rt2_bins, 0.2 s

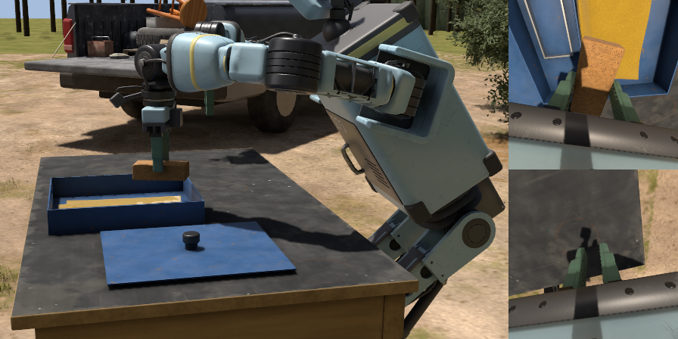R 422 -288 936, 1 0 -100, 1 -100 0, 20. L 576 237 904, -1 0 -100, -25 -97 1, 49. Base. Camera 625 1701 1223, -16 -96 -22, -99 16 1

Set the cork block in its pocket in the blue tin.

0 128 128 128 128 128 128 209 158 161 127 129 128 162 165 128 128 128
